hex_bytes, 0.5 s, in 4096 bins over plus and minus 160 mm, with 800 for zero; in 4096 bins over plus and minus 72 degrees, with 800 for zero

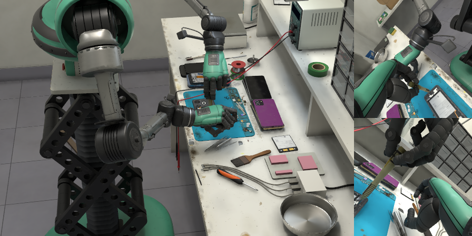R 151 1071 1443, 61 79 8, 78 -62 11, 16, tips 17 25 106, 17 68 107, 6 44 74, -10 41 66, -21 39 60. L 95 996 1530, 4 100 4, 4 -4 100, 5, tips 15 -38 124, 24 -57 125, 6 -58 124, -10 -43 56, -22 -42 51. Base. Camera 1888, -1 58 81, 100 1 0

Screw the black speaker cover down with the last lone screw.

800800800800800800D648008008008008008008008008008008008008008008007FD7E87F87DF80E804FFF80D80C805800800800800800800800800800800800800800800800
